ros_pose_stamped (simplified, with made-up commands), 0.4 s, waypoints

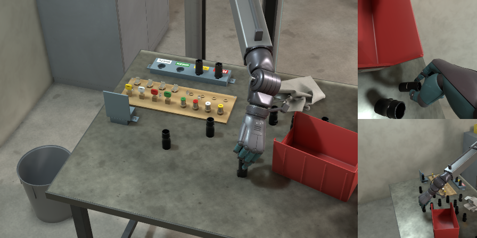R 877 291 49, 13 -35 -93, 94 34 0, 4, tips 15 29 121, 17 64 123, 7 33 80, -8 30 72, -17 31 63. Base. Camera 1988 494 1192, -71 -25 -66, -31 95 -3
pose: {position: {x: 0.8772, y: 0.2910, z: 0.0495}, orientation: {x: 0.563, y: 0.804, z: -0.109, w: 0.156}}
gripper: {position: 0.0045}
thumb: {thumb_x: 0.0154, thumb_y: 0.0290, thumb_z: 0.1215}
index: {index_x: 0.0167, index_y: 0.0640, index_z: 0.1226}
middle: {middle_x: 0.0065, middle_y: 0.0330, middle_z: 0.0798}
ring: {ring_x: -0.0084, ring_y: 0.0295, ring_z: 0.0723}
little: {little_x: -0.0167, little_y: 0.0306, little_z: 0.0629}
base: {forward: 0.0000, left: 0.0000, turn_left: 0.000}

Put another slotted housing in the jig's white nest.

pose: {position: {x: 0.8438, y: 0.2379, z: 0.0798}, orientation: {x: 0.517, y: 0.835, z: -0.101, w: 0.163}}
gripper: {position: 0.0000}
thumb: {thumb_x: 0.0174, thumb_y: 0.0462, thumb_z: 0.1155}
index: {index_x: 0.0187, index_y: 0.0461, index_z: 0.1176}
middle: {middle_x: 0.0065, middle_y: 0.0316, middle_z: 0.0734}
ring: {ring_x: -0.0083, ring_y: 0.0279, ring_z: 0.0662}
little: {little_x: -0.0157, little_y: 0.0306, little_z: 0.0589}
base: {forward: 0.0000, left: 0.0001, turn_left: 0.000}
